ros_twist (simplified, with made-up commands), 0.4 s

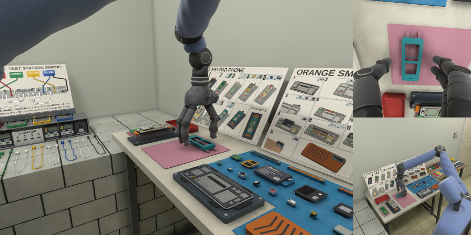R 757 -153 43, -2 1 -100, -98 18 2, 103, tips 0 -64 181, 15 61 182, -15 61 182. Base. Camera 209 -685 303, 62 74 -25, 76 -65 -3

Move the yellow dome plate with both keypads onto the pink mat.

twist: {linear: {x: 0.000, y: 0.000, z: 0.000}, angular: {x: 0.00, y: 0.00, z: 0.00}}
gripper: {position: 0.152}
thumb: {thumb_x: 0.000, thumb_y: -0.029, thumb_z: -0.007}
index: {index_x: 0.000, index_y: 0.029, index_z: -0.005}
middle: {middle_x: 0.000, middle_y: 0.027, middle_z: -0.005}
cmd_vel: {linear: {x: 0.000, y: 0.000}, angular: {z: 0.000}}
